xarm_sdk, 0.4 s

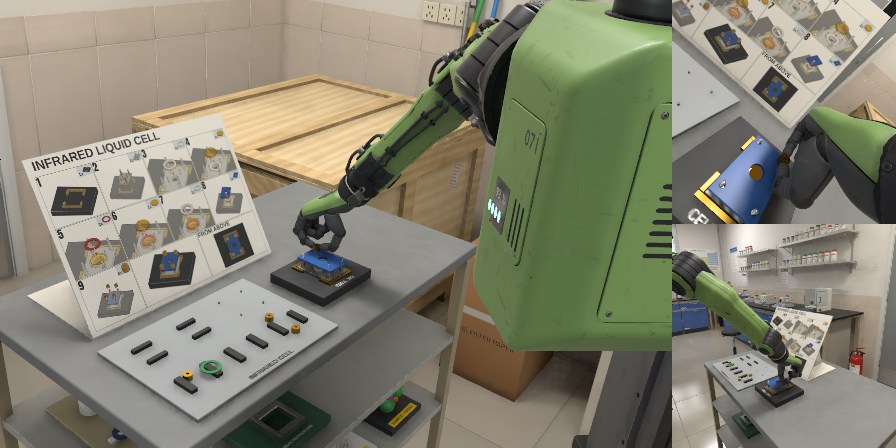R 198 -720 45, 0 0 -100, 84 -55 0, 3, tips 18 33 107, 19 59 107, 7 44 75, -10 40 66. Base. Camera 320 457 658, -12 -90 -42, -99 10 7
arm.set_servo_cartesian([198.4, -719.8, 45.5, 179.9, -0.2, 56.7])
arm.set_gripper_position(26)
arm.move_thumb(17.9, 33.5, 106.5)
arm.move_index(18.8, 58.6, 107.4)
arm.move_middle(6.6, 44.3, 74.5)
arm.move_ring(-9.8, 40.4, 66.4)
base.move(0.0, 0.0, 0.0)

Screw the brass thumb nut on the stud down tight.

arm.set_servo_cartesian([199.1, -719.4, 45.3, 180.1, -0.2, 56.7])
arm.set_gripper_position(74)
arm.move_thumb(12.8, 30.8, 106.6)
arm.move_index(24.9, 62.6, 107.5)
arm.move_ring(-9.8, 40.4, 66.6)
